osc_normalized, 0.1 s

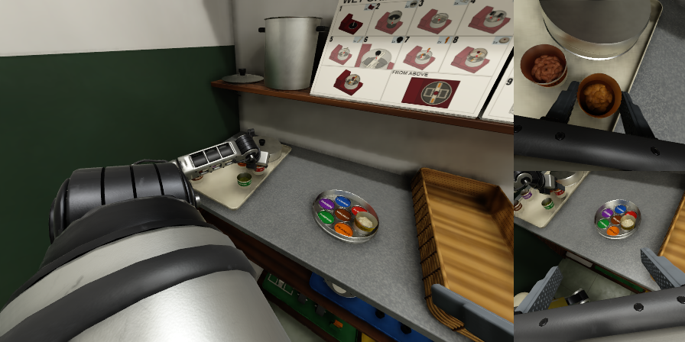R 331 -15 272, 34 68 -65, 89 -45 -1, 110. L 420 561 56, 50 42 -76, 64 -77 0, 56. Base. Camera 88 72 480, 44 66 -62, 83 -55 0

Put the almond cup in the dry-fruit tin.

[0.000, 0.000, 0.000, 0.000, 0.000, 0.000, -1.00, 0.023, -0.046, 0.095, 0.004, 0.005, -0.027, 0.10, 0.000, 0.000, 0.000]
